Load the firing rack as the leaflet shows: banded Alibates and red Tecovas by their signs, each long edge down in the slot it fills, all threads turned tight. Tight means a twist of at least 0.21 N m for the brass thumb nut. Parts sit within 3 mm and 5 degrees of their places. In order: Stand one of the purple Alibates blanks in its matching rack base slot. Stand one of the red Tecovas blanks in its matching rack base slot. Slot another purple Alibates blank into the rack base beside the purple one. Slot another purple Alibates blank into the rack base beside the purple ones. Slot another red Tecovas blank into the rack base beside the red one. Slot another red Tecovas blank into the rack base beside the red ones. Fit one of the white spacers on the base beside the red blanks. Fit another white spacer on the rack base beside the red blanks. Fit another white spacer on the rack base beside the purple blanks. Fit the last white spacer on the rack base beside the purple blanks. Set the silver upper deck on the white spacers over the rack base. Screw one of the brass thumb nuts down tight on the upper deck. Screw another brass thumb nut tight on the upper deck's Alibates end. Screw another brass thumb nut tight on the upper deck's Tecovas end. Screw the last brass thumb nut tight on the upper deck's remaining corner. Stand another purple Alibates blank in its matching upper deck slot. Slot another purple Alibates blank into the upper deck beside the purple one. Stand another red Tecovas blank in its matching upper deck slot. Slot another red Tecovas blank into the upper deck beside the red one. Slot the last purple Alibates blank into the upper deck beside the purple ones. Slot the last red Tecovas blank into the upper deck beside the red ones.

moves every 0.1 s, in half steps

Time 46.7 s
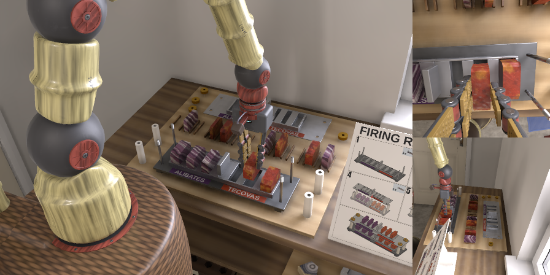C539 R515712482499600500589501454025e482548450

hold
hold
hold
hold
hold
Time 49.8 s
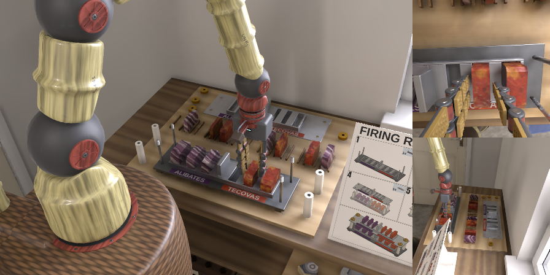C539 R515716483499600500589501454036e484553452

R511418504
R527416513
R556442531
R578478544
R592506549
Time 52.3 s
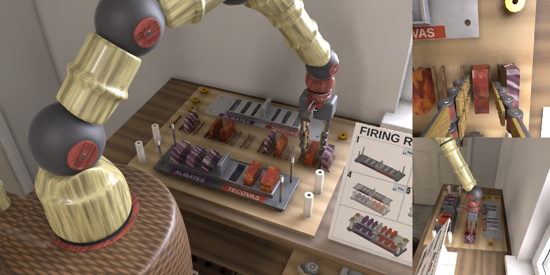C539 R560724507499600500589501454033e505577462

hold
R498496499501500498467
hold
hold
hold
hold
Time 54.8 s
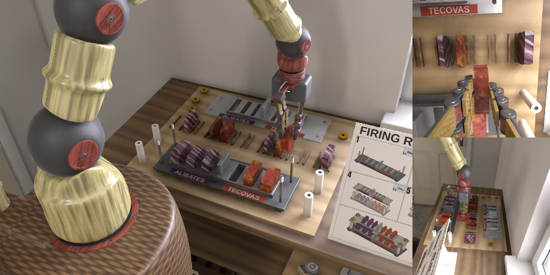C539 R539703500501600501589500454021e490553455

R404478467
R402480466
R402486466
R403496468
R409518470
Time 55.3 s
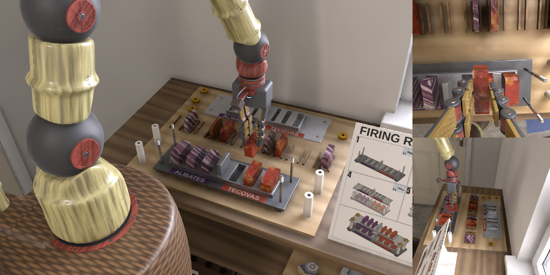C539 R514700492501600500589500454021e476543450

R421536474
R445550480
R474550490499500502500
R491532495
hold
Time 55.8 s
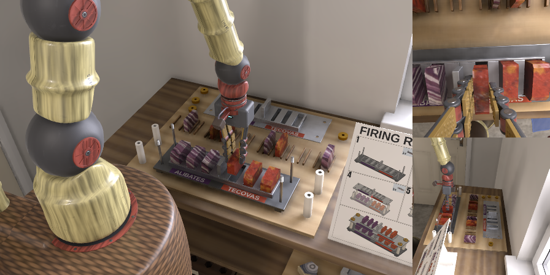C539 R504712489500600499589500454021e475548454

R499494497
hold
hold
hold
hold
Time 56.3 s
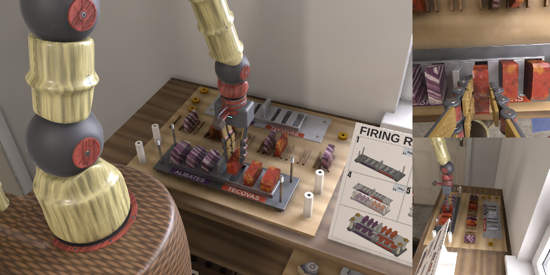C539 R504712488500600500589500454021e475547454

R501496498
R501496498
hold
hold
R498504499
R498512499
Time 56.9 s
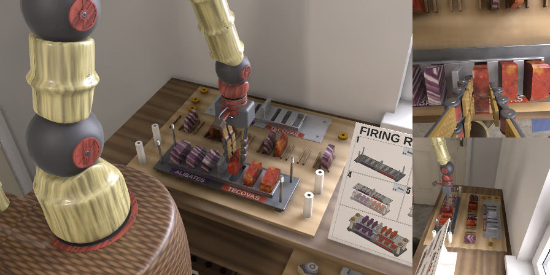C539 R504712489500600500589500454021e476548454

R499518497
R499518497
R499520497
R498518499
R498514499
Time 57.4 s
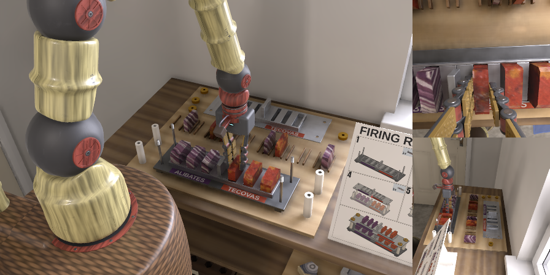C539 R504718488499600500589500454021e478552457

R498508499
hold
hold
R501500498500500500511
hold
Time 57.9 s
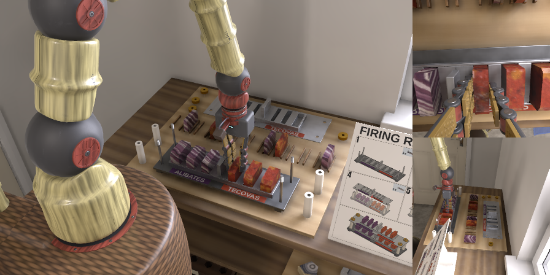C539 R504719489500600500589500454021e478553458

hold
hold
hold
hold
hold
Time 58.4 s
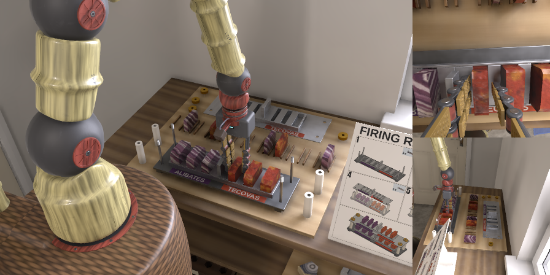C539 R504720489500600500589500454032e479554458

hold
hold
R498470499
R501442498
R512418495
R525410489
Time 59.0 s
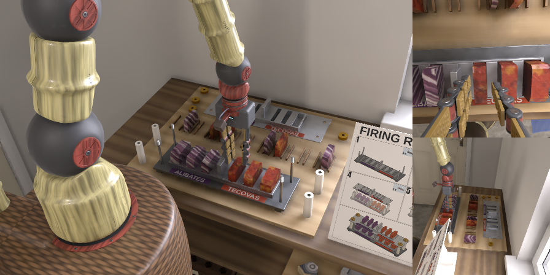C539 R505710488500600500589500454032e475546453

R552418485
R573436481
R589460477
R597476474
R599490471
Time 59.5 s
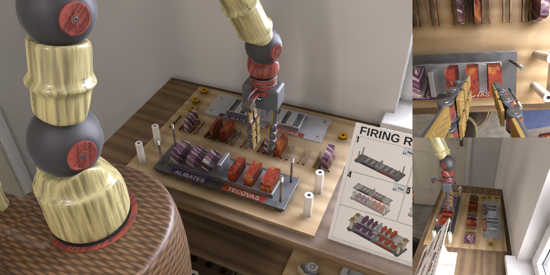C539 R524696483499600500589501454032e479540443

R597496470
R595504471
R595510473
R591526473
R582540477
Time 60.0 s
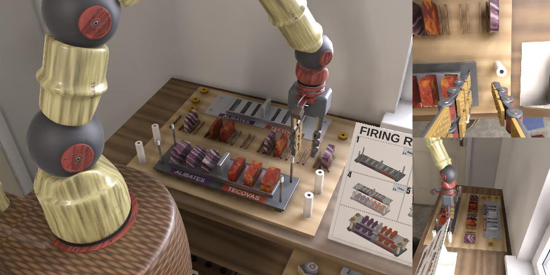C539 R550699476499600500589501454032e494548440

R554550485
R528550491
R505532496
R497508498
hold
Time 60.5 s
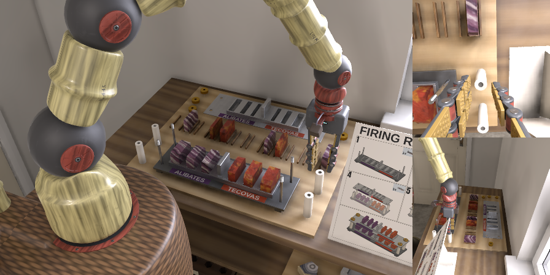C539 R559709474499600500589501454032e502557441

hold
R498498499
hold
R498508499
R498526499
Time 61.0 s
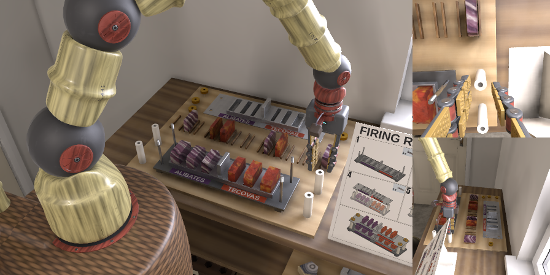C539 R559709474500600500589500454032e502557442

R498538499
R498536499
R498524499
R495514497
R496504500
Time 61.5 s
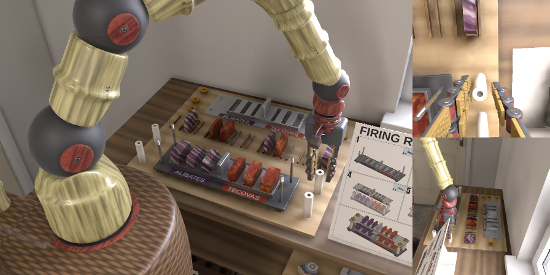C539 R559718474499600500589500454032e506563443

hold
hold
R498496499500500500468
hold
hold
hold
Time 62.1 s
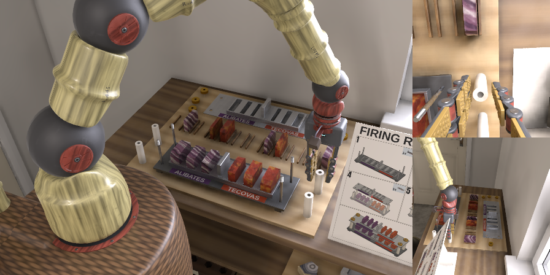C539 R559718474499600500589500454031e506563444

hold
hold
hold
hold
hold
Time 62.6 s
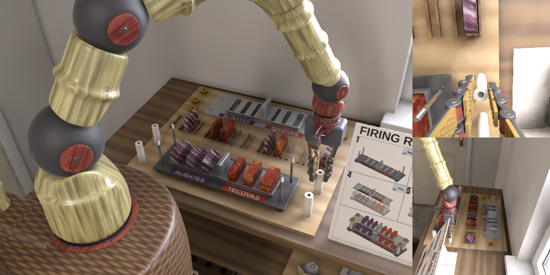C539 R559718474499600500589500454019e506563444

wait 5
R497496498
hold
hold
hold
R497466498
R492434498
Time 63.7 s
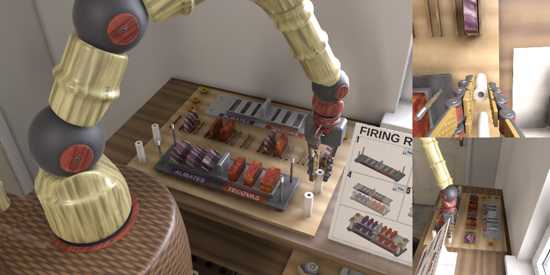C539 R559717474500600500589500454019e505562443

R475410491
R455404482
R441408474
R430416470
R422426468
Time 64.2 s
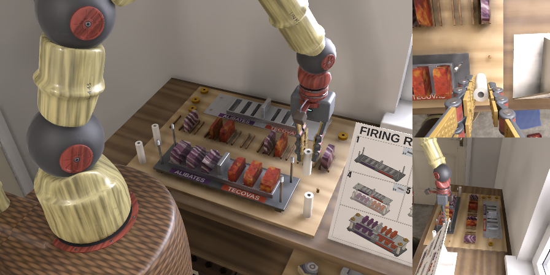C539 R547693469501600500589500454019e489542435

R420436467
R430468470
R447496477
R470508488
hold
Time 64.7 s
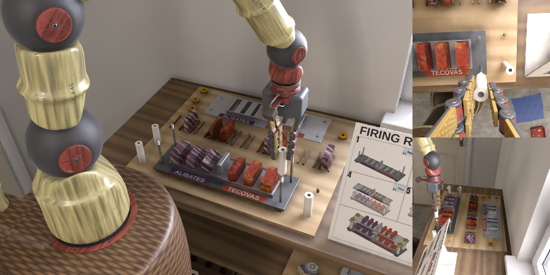C539 R532687462500600500589500454019e478534430

hold
hold
R497504498
R497512498501500498500
R497516498
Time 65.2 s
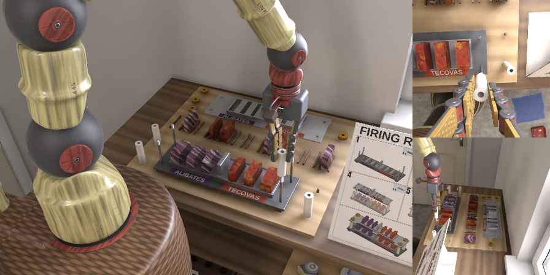C539 R532689462500600500589500454019e479534430

R498512499
R498508499
R497504501
R497500501
R498498499
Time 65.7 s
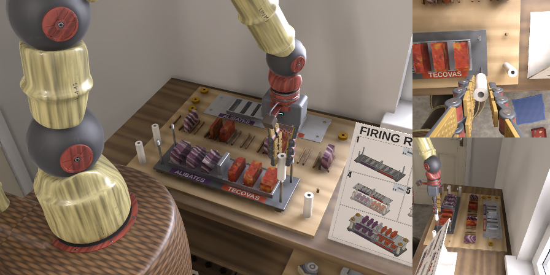C539 R532692463500600500589500454019e480536431

hold
hold
R497514498
R497534498
R496552500
R497560501
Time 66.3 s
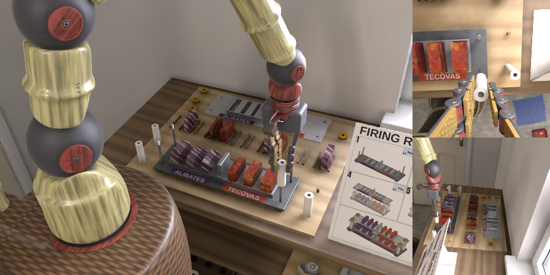C539 R532698463500600500589500454019e484540434

R497564498
R498560499
R497546498
R498530499
R497512498
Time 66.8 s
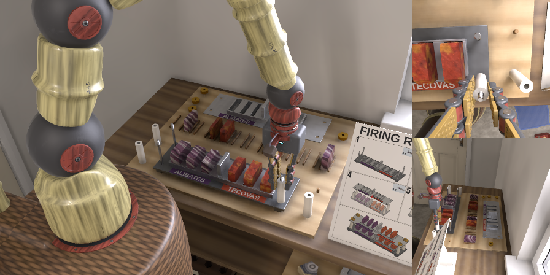C539 R532713463500600500589500454019e492550438

R497502498
hold
hold
R497498498500500500510
hold
hold
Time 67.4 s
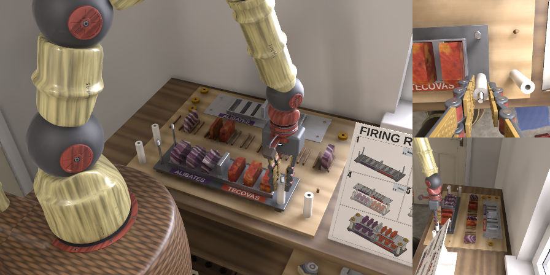C539 R532714463500600500589500454019e492550438

hold
hold
hold
hold
hold
R498474499
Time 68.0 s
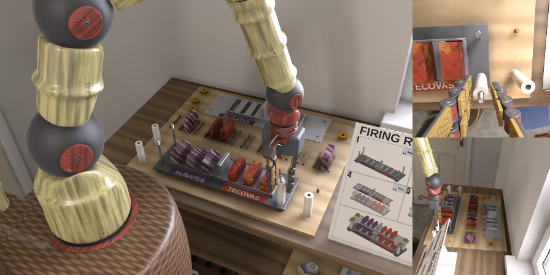C539 R532714462500600500589500454029e492550438

R498450499
R500424500
R502418497500500500504
R527442485
R552482469
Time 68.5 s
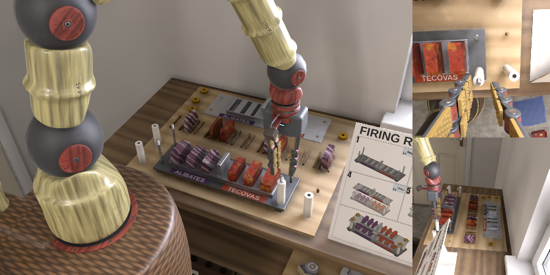C539 R534698461501600500589500454029e485540432

R569518463499500502500
R566538464
R544546474
R521542487
R503524495
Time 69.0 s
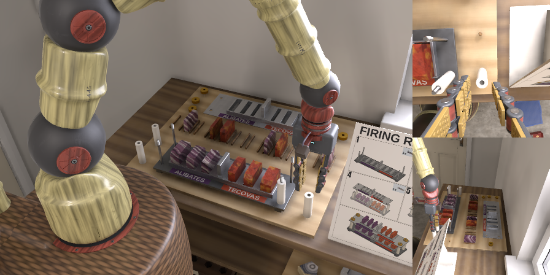C539 R548708454499600500589501454033e497549431

hold
hold
R498518499
R500538500
R500540500
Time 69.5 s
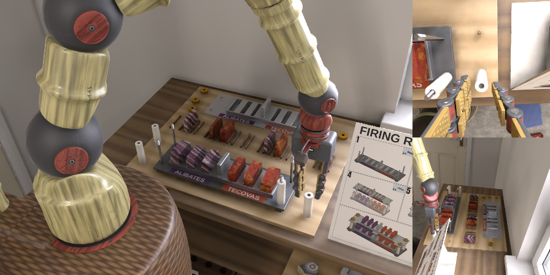C539 R548713454499600500589500454033e500553432

R500528500
R497518498
R495508497
hold
hold
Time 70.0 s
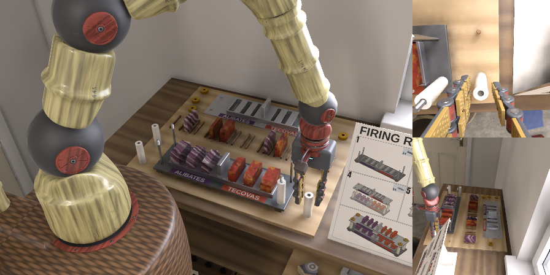C539 R548718454500600500589500454033e502556433

R497498501500500500467
hold
hold
hold
hold
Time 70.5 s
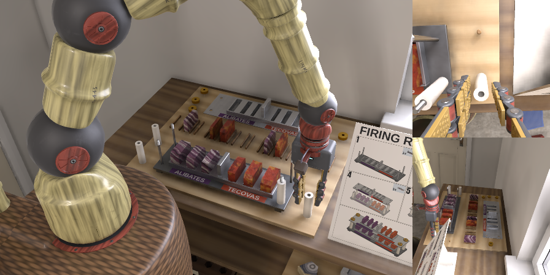C539 R548718454500600500589500454031e502557433

hold
R498496499
hold
hold
hold
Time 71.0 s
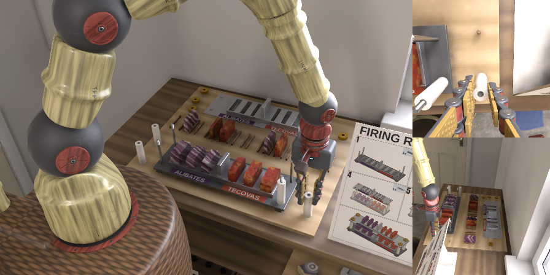C539 R548718454500600500589500454019e502557433

hold
hold
R498468499
R496436503
R493408517
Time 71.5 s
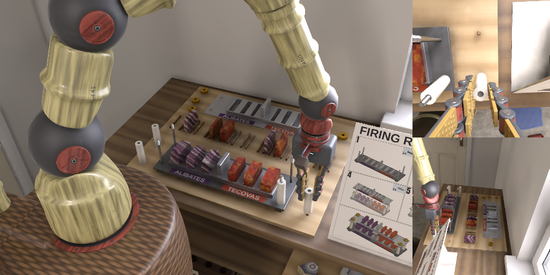C539 R548712454500600500589500454019e499552432

R487400532
R485402551
R479414566
R478424580
R476436583
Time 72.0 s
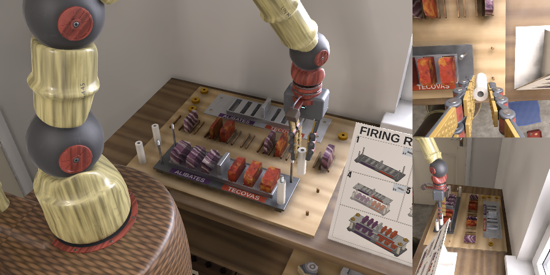C539 R544689468500600499589500454019e486539434

R479468571
R482498552
R490508526
hold
R497496498
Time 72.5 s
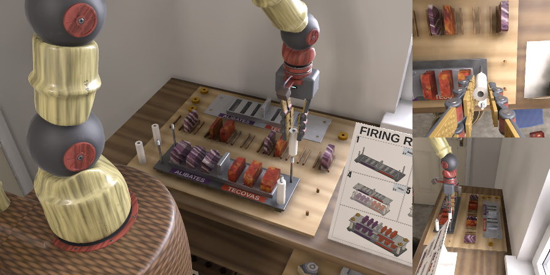C539 R541687480500600500589500454019e484539439

R497496498
hold
R497504501502500501500
R498512499
R499516497
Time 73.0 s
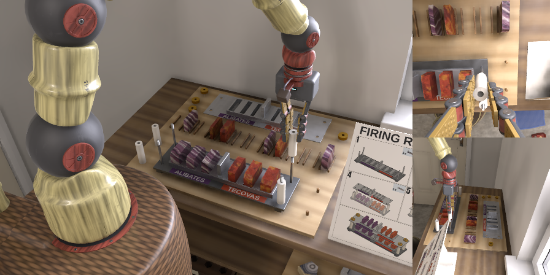C539 R541688480499600501589501454019e485540439

R498512499
R497508498
R497506498
R497502498
hold
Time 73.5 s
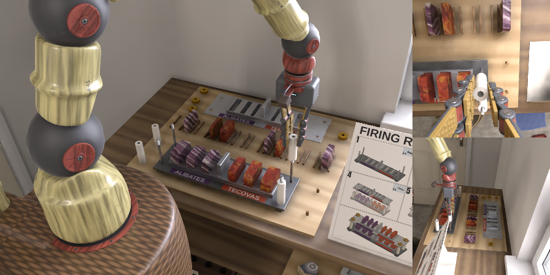C539 R541691480499600501589501454019e486542440

hold
R497514498
R497534498
R497552498
R498560499
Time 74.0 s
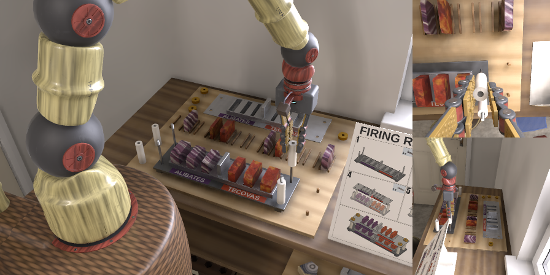C539 R541698480499600501589501454019e489546442

R498564499
R498560499
R497546498
R496530500
R496512500
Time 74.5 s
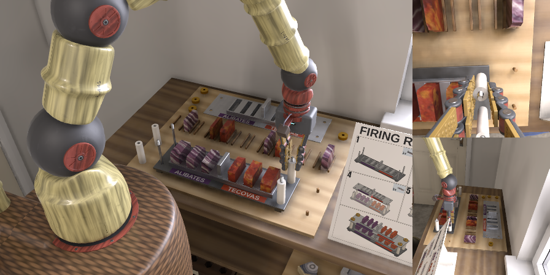C539 R541713480499600501589501454019e495555446

hold
R498496499
hold
R498496499500500500510
hold
hold
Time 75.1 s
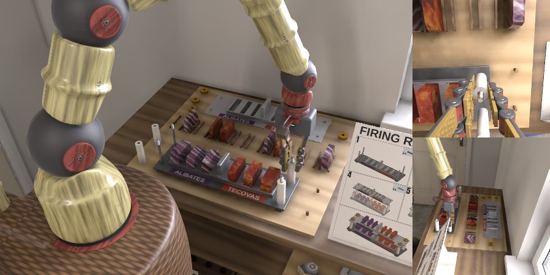C539 R541714480499600501589501454019e495556447

hold
hold
hold
hold
hold
R498470499
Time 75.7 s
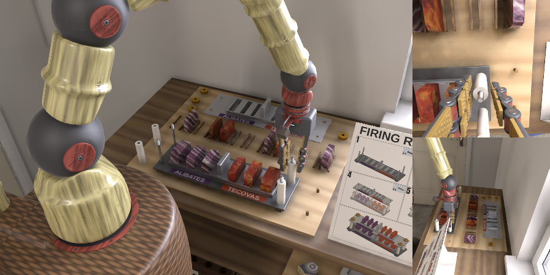C539 R541713480499600501589501454029e495556447

R497440498
R496410500
R487402502500500500504
R464414519
R434440536
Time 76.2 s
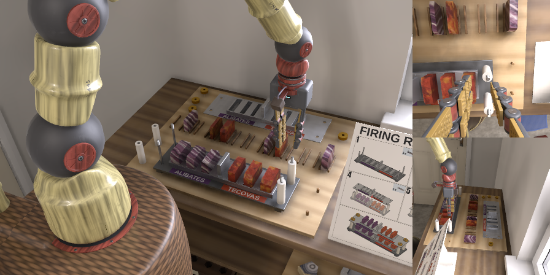C539 R536692482500600501589501454031e485542441

R414470548
R407492551
R405504550
R405506547
R405506547
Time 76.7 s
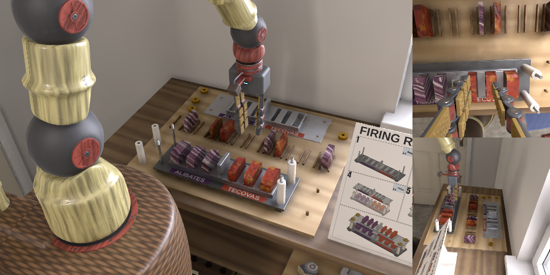C539 R512692496500600500589500454033e472538447

R404508549
R404508549
R404508549
R405508550
R405508550
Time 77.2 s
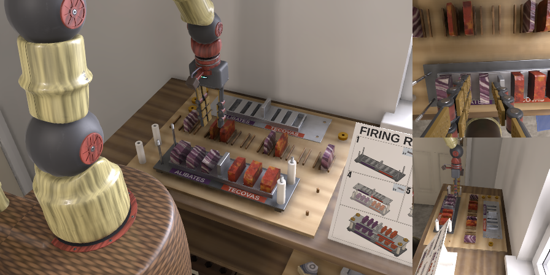C539 R487694510500600500589500454033e460538455

R405508550500500500500
R406506548
R406506548
R406506548
R406508548501500503500
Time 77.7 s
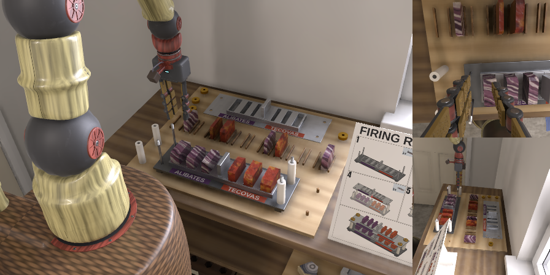C539 R462697523501600499589498454033e448541463

R408512549
R411520549
R419532542
R446546527
R475552511
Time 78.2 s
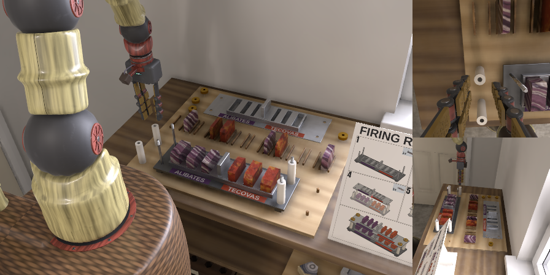C539 R442706534501600499589498454033e437548474

R495536502
hold
hold
hold
hold
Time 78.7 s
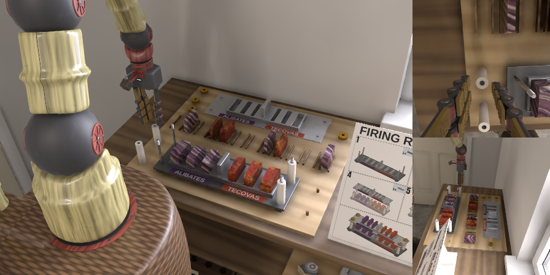C539 R442709534500600500589499454033e437551476

hold
R504498497
hold
R504498497
hold
hold
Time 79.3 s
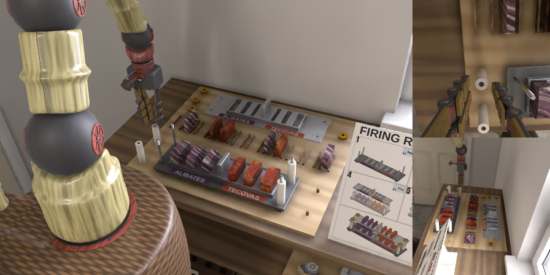C539 R442709534500600500589500454033e437552476

hold
R502516497
R502534497
R502540497
R502528501
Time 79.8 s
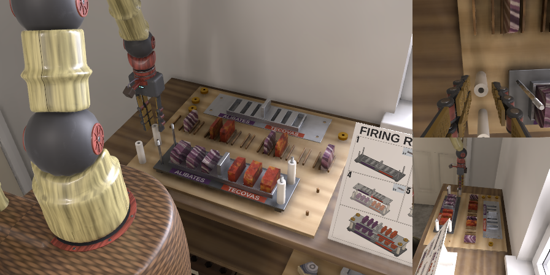C539 R442716534500600499589499454033e438556480

R501516498
R500506496
R500502496
hold
hold
R501496498500500500467
